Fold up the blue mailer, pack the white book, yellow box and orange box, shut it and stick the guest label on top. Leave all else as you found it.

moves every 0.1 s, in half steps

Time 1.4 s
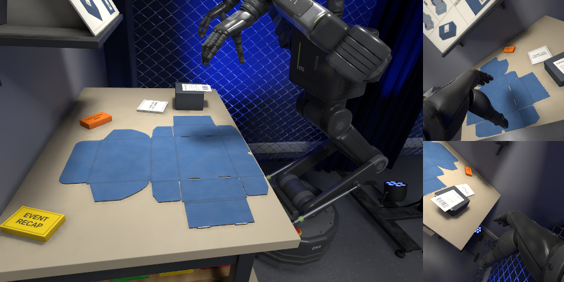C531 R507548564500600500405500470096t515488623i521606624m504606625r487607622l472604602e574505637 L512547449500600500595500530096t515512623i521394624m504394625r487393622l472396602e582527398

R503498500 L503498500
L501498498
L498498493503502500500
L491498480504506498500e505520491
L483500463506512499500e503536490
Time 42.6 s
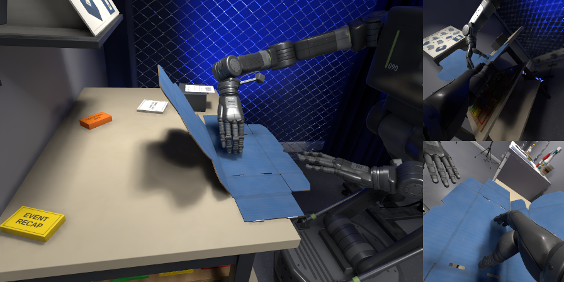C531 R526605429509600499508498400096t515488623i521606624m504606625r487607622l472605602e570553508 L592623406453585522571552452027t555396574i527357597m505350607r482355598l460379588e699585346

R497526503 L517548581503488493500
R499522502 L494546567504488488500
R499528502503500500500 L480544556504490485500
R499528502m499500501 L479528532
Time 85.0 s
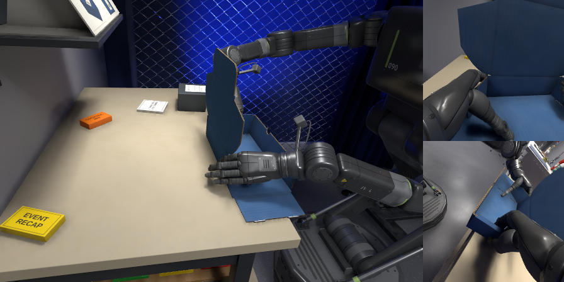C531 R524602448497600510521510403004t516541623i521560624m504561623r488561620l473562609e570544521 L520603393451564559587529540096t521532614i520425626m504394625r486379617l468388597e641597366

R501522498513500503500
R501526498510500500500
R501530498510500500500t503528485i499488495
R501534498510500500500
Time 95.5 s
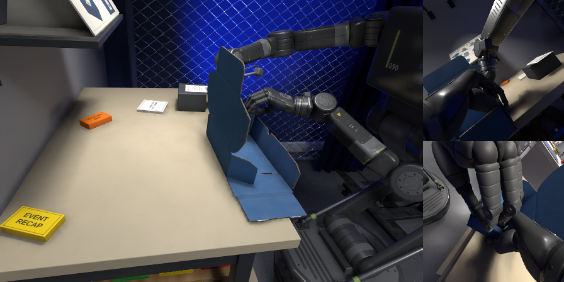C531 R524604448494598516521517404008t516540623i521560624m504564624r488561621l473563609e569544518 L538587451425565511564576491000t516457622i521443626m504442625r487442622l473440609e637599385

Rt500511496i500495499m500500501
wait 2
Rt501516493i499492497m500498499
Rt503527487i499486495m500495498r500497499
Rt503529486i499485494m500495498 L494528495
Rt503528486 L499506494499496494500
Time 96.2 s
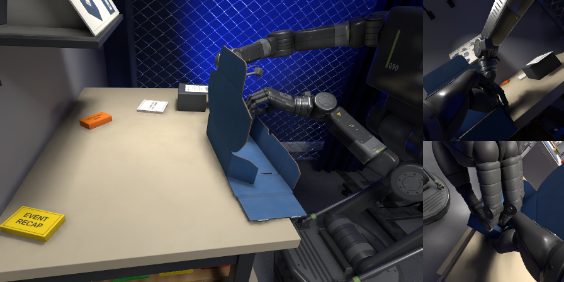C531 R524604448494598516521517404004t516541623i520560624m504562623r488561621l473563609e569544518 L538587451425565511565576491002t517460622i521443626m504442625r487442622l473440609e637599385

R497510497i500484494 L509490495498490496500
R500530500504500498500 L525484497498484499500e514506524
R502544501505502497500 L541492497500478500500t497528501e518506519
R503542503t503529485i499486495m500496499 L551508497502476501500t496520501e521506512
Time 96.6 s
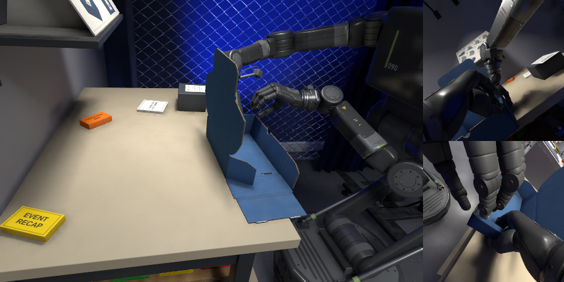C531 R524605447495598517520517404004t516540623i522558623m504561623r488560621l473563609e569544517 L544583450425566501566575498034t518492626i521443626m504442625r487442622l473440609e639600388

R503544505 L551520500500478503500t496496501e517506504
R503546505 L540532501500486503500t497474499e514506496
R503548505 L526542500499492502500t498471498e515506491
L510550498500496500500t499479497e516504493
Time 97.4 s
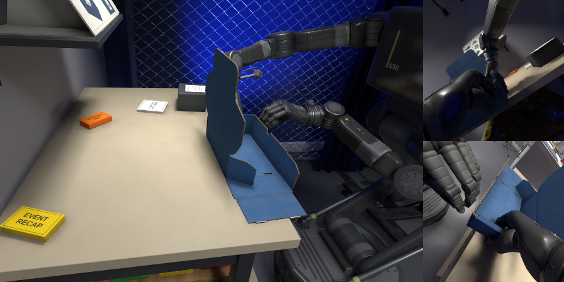C531 R524605447496599516520517403004t516539623i522557622m504559622r488560620l473563609e569545517 L551597450423564494564577505006t515464624i521443626m504442625r487442622l473440609e643601387

L479508494
L480502496
L480500496
L481500495
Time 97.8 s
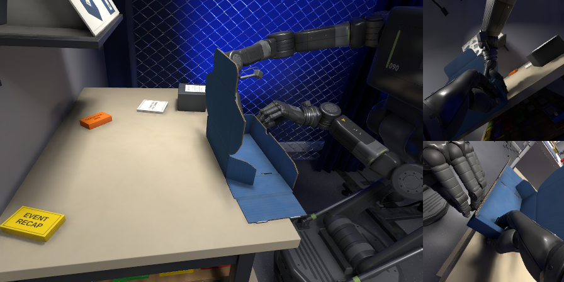C531 R524605447495599516520517403004t516539623i522557622m504559622r488559620l473563609e569545517 L548598449423564494564577505005t515464624i521443626m504444624r487442622l473440609e642601387

L484502495
L487502497
L490502497m500496502
hold
Lm500495502
Lm500494502
hold
Lm500493503
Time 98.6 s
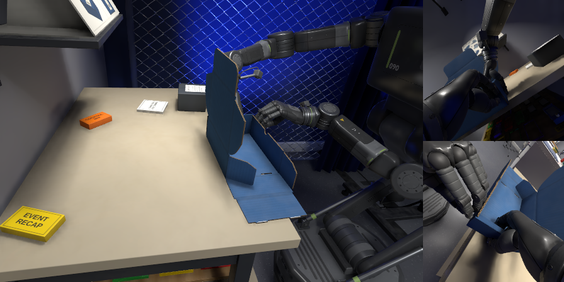C531 R524605447495599516520517403004t516539623i522557622m504559622r488559620l473563609e569545517 L547598449423564494564577505005t515464624i521443626m504445624r488442622l473440609e641601387

L501490498
L514474501500498497500m499492503
L513458503500500497500
L505450504500506497500m499500500e489496501
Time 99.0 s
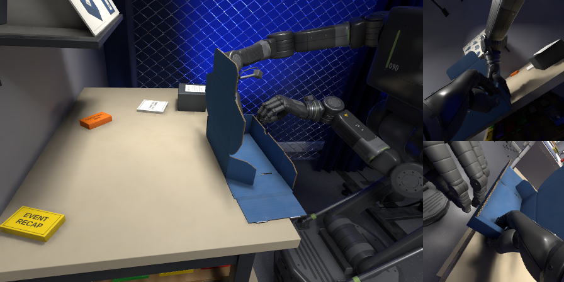C531 R524605447496599516520517403004t516539623i522557622m504559622r488559620l473563609e569545517 L549591450424565494564576504008t515464624i521443626m503438627r487442622l473440609e642601388

L482450501500514497500m500504499e472490487
L466456498501520496500m501505498e460486476
L454470496501522496500
L450486495501522496500
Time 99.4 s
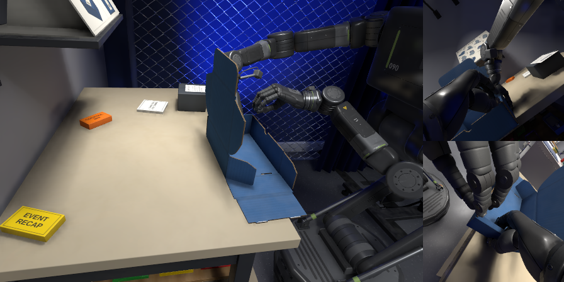C531 R524605447496599516520517403004t516539623i522557622m504559622r488559620l473563609e569545517 L543584450425566504566575496006t515464624i521443626m504442625r487442622l473440609e635598384

L457504493500516497500
L467516494
L479526494
L487530497
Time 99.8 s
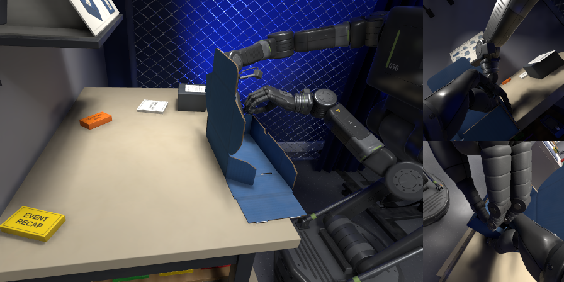C531 R524605447496599516520517403004t516539623i522557622m504559622r488559620l473563609e569545517 L538586450426567508566575492001t516459623i521443626m504443625r487442622l473440609e631596381

L493534497501500498500t500503501
L494538495t499508502
L494534495t499513504
Lt498518505
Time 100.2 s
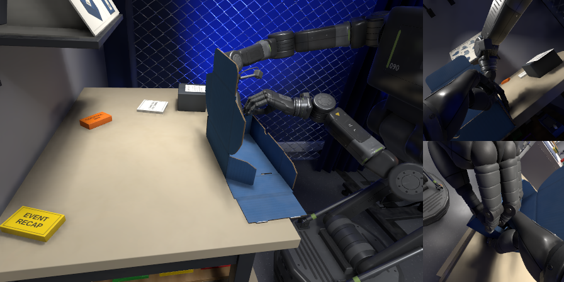C531 R524605447495599516520517403004t516539623i522557622m504559622r488559620l473563609e569545517 L538588450425566509566575492000t516450619i521441626m504443625r487442622l473440609e633597381

Lt498522506
Lt498525507
Lt498528507
Lt498531507
Lt498534507
L494530495t498536507
L494536495t498538507
L494540495t498540507
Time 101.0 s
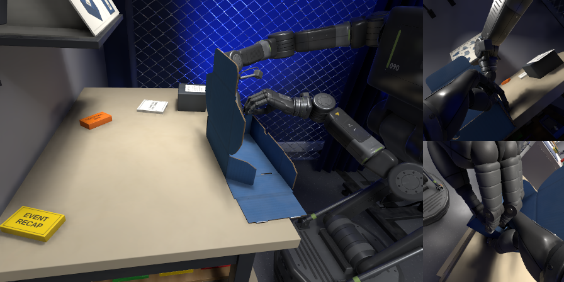C531 R524605447495599516520517403004t516539623i522557622m504559622r488559620l473563609e569545517 L538588450425565510565576492000t516452620i521441626m504443625r487442622l473440609e633597381

Lt498542506
Lt499544506
Lt499546506
hold
Rt504530485i499490498m500499500 Lt500546506
R502544507t503524489i499493499m500501501 L493542492
R502540507t502520492i499495500m500502501 L493544492t501547506
R502536507t502518493i499497500m500503501r500500501
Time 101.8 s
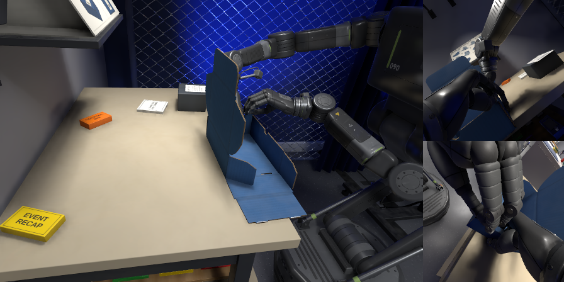C531 R524605447496599516520517403004t515539624i521556622m504559623r488559620l473563609e569545516 L538588450425565510565576492000t516452620i521442626m504443625r487442622l473440609e633597381

R501534508t502516494i499498500
R501532508t502515495i499499501m500504502 L494546495t501547505
Rt502514495r500499500
Ri500500501 Lt502547505
Rt502513495
Rt502513496l500501501 Lt502547506
hold
Lt502547506
Rt501512496m500504502l500499500
hold
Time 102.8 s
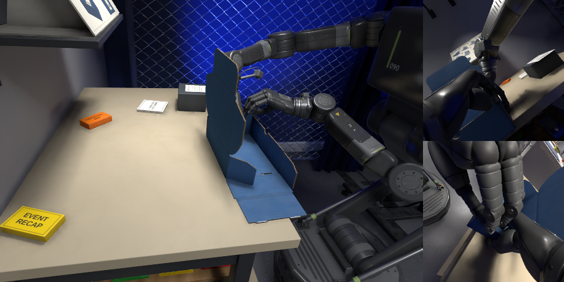C531 R524605447495598517520518404005t515538624i521556622m504560622r488559621l473564610e569545516 L538588450425565510565576492000t516452620i521442626m504443625r487442622l473440609e633597381

Ri500501502 L496502499500500497500t503547506
Rl500499500 L498504496498500496500
L501512496498498496500
L505524491t500536502
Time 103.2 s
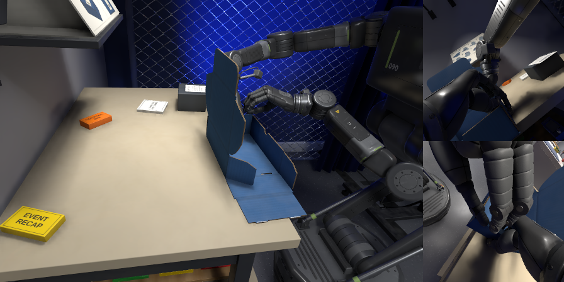C531 R524605447496598517520517404005t515538624i521556622m504560622r488559621l473563609e569545517 L537585450425565509565576492005t520463624i521443626m504443625r487442622l473440609e632597381

L505526491
L503536490499500494500t496535501
L500548490t495534501
L498560490t493534501
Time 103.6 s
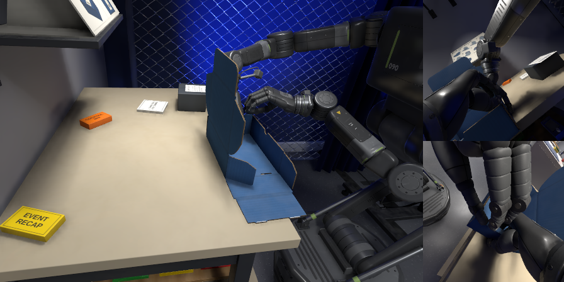C531 R524605447496598517520517404005t515538624i521556622m504560623r488559621l473562609e569545517 L538586449425565510565576493002t522460623i521443626m504443625r487442622l473440609e633597380

L495562491t491536503
L492556491t490540504
Lt489543505
Lt488545505
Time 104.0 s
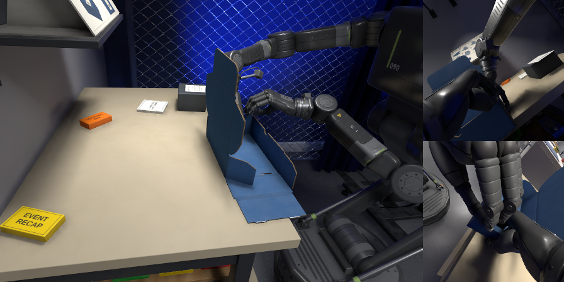C531 R524605447495598517520517404005t515538624i521556622m504560623r488559621l473562609e569545516 L539588450425565511565576493000t520452619i521441626m504443625r487442622l473440609e634598380

Lt488545506
Lt488546506
Lt488545506
Lt487545506
hold
L489548486t487545506
Lt487545506
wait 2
R501526508 Lt487546505
R501520508t501510497i500502502m500504502l500499500
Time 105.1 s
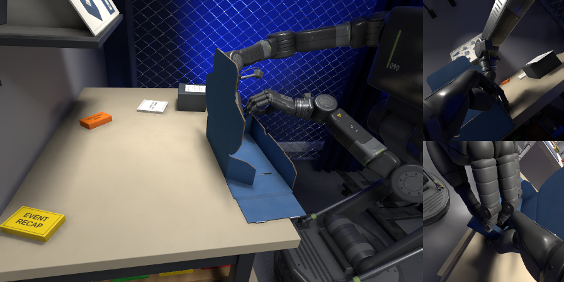C531 R524605447495598517520517404006t515538624i521556622m504560623r488559621l473562609e569545516 L539588450425565511565576492000t518451620i521441626m504443625r487442622l473440609e634598381

R501514508m500504502
R499510507t501509497i500502501 Lt486546505
R501510506t501508498
Rt501507498
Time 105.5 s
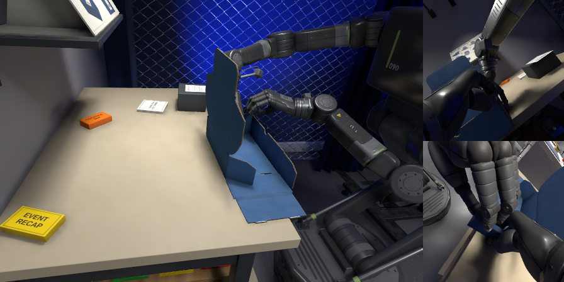C531 R524605447496598517520518404007t514539624i521559623m504562624r488561622l473561609e569545517 L539588450425565511565576492000t518451619i521441626m504443625r487442622l473440609e634598381

Rt501506498
Rm500501500
Rt501505498
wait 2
Rt502509497i500498500r500497499 L490524487
Rt502510496i500497500m500499500 L495502491497494495500
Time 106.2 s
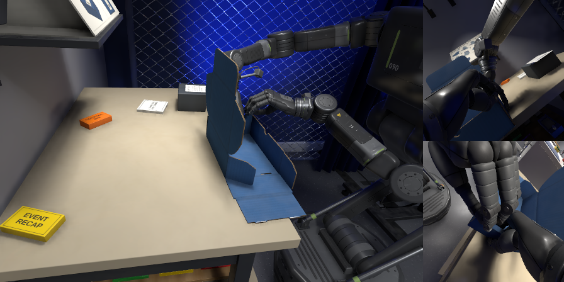C531 R525605447496598517520518404007t515539624i520559623m504562623r487560622l473561609e569544517 L539587450426566510565575492000t517456621i521442626m504443625r487442622l473440609e634598382

Rt502511496 L495488493498490496500t487544505
L496486492497484497500
Rm500501500 L498490490497478497500t489531501e494498533
Rt500511496m500502500r500499500 L495496491498472499500t490525500e484492533
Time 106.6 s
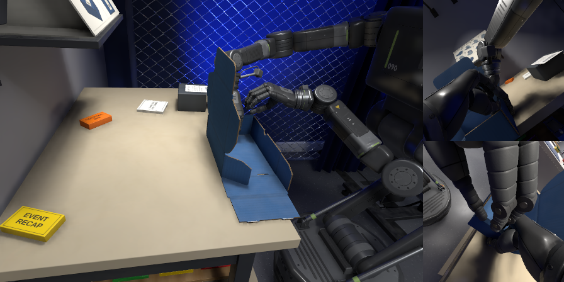C531 R525605447496598517520518404006t516539624i521559624m504562623r487559621l473561609e569544517 L538582450425566501566575499018t513475626i521443626m504443625r487442622l473440609e631597388

L490502490500468497500t491520500e475486531
L489506491500468497500t493515500e472484531
L492518491498478499500t493510500e479488514
L495532491t494505499e488494493
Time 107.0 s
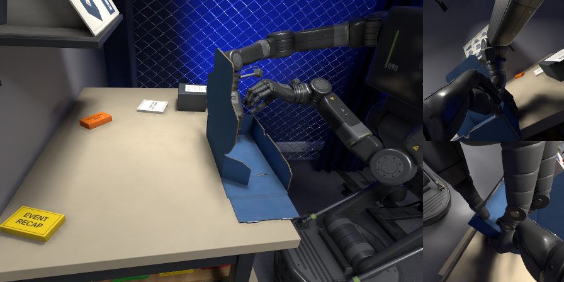C531 R525605447496598517520518404007t515539624i520559624m504564623r487559622l473561609e569544517 L536581450426567490566575510021t511478627i521443626m504443625r487442622l473440609e627594392

L498540490t496503499e493498484
L498544490t498504500e494498482
L495544491t499508501e494498482
L495546491t500511502e494496482
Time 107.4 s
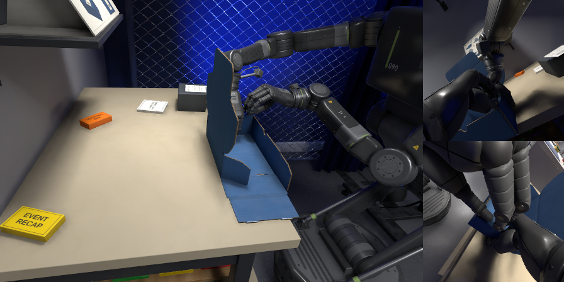C531 R525605447496598517520518404007t515539624i520559624m504564623r487559622l473561609e569544517 L537586449426566489565575511001t511459622i521443626m504443625r487442622l473440609e625593389

L493550492t501515503e494498485
L493550492t501520505e496498486
L495544491t501526507e498500490
L493538489t501531508
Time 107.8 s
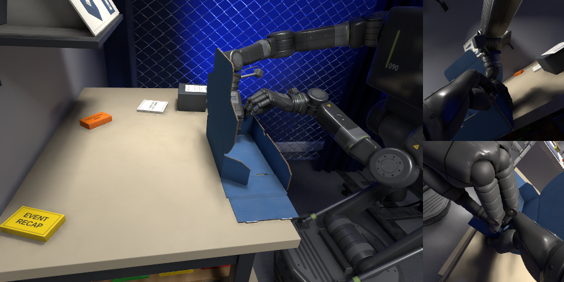C531 R525605447496598517520518404007t515539624i520559624m504564623r487559622l473561609e569544517 L537589450425565489565576510000t514448618i521441626m504442626r487442622l473440609e624593388

Rt500510496i500496499r501500500 L493534489499498494500t501536509
Lt501539509
Lt502542508
L492536491t502545508
Lt502547507
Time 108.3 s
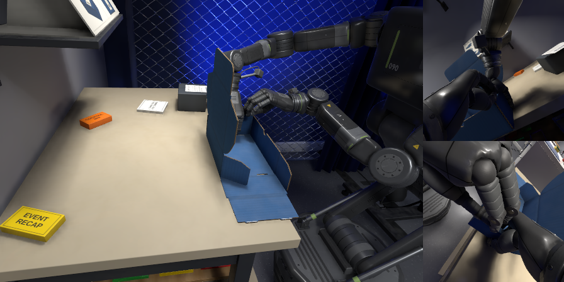C531 R525605447496598517520518404007t515539624i520559623m504563623r488559622l473561609e569545517 L537589449425565489564576511000t515450619i521441626m504442625r487442622l473440609e623593388

Rt500505499i500498500 Lt503547507
R499508502t501500500i500500501 Lt503548507
Rt500499500i500501500m500501500r500501500l500501500 Lt504548507
R499508502t500499500i500502500m500502500r500502500l500502500 Lt504549507
Rm500501500 Lt505549507
hold
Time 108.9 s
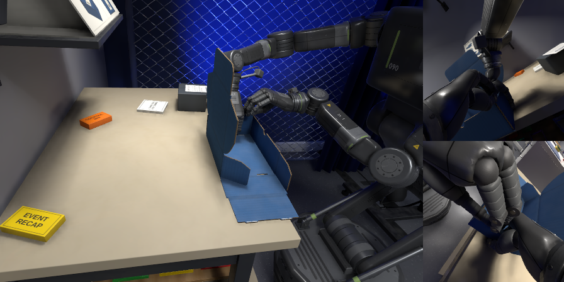C531 R525605447496598518520518404010t515537624i520559623m504564623r488561622l473563609e569545517 L537588449425565489564576511000t515451620i521442626m504443625r487442622l473440609e623593388

Ri500502501 Lt506548506
hold
Ri500503501m500500501 Lt507548506
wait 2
Ri500503501 Lt507548506
Rt500501499
Rt500499500i501507502m500499502r499495500l499495500
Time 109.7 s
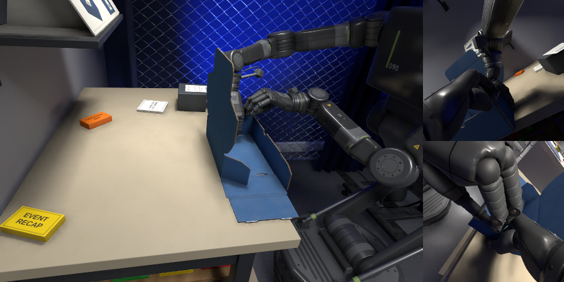C531 R525605447496598518520518404010t515536624i520560623m504564623r488561622l473563609e569545517 L537588449425565489564576511000t517452619i521442626m504443625r487442622l473440609e623593387

hold
Rt500498500m500498501r499495500l500494500 Lt506548506
Rm500497501r500499500l500494500
Rm500497501l500494500
